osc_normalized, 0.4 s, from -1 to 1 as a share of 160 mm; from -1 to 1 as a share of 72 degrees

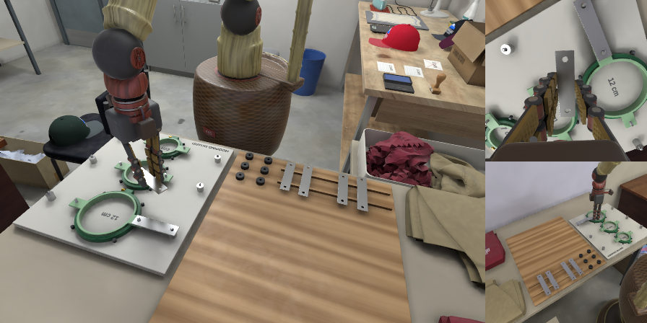R 574 163 107, 0 1 -100, 100 -7 0, 25. Base. Camera 832 615 559, -62 -45 -64, -61 79 4

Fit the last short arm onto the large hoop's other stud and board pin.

[0.451, -0.516, -0.038, -0.001, 0.000, 0.172, 1.00, 0.000, 0.000, 0.000]
